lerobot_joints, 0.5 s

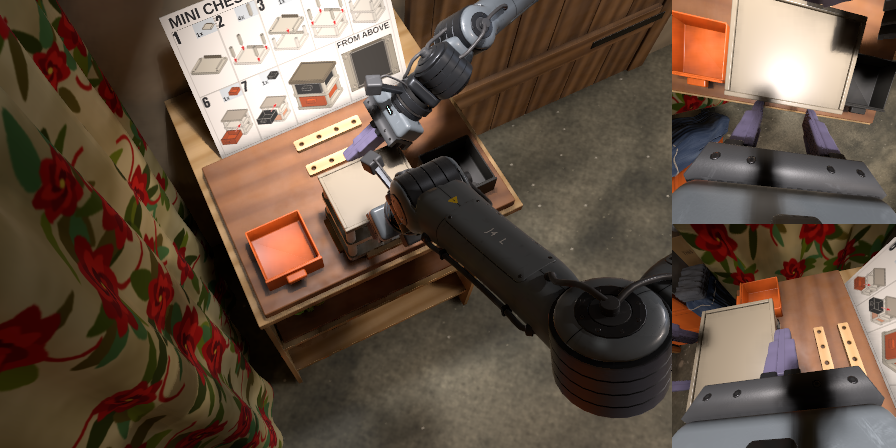R joints 31 16 -52 93 -18 -52 -131, 586 48 914, 66 38 -64, 51 -86 1, 0. L joints 97 42 -121 103 -43 -1 -90, 512 170 912, 17 -29 -94, -86 -51 0, 56. Torso joints 615. Base. Camera 495 607 1887, 10 -40 -91, -99 -10 -7
{"right_j1.pos": 31.3, "right_j2.pos": 16.1, "right_j3.pos": -52.3, "right_j4.pos": 93.4, "right_j5.pos": -18.3, "right_j6.pos": -52.0, "right_j7.pos": -130.9, "right_grip.pos": 0, "left_j1.pos": 96.6, "left_j2.pos": 42.1, "left_j3.pos": -121.2, "left_j4.pos": 102.7, "left_j5.pos": -43.4, "left_j6.pos": -0.7, "left_j7.pos": -90.4, "left_grip.pos": 60, "t1.pos": 614.5, "forward.pos": 0.0, "left.pos": 0.0, "turn_left.pos": 0.0}

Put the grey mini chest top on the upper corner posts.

{"right_j1.pos": 31.3, "right_j2.pos": 16.6, "right_j3.pos": -51.2, "right_j4.pos": 93.2, "right_j5.pos": -20.0, "right_j6.pos": -51.0, "right_j7.pos": -130.4, "right_grip.pos": 0, "left_j1.pos": 97.0, "left_j2.pos": 44.2, "left_j3.pos": -121.4, "left_j4.pos": 104.3, "left_j5.pos": -43.0, "left_j6.pos": -1.0, "left_j7.pos": -91.2, "left_grip.pos": 60, "t1.pos": 614.4, "forward.pos": 0.0, "left.pos": 0.0, "turn_left.pos": 0.0}
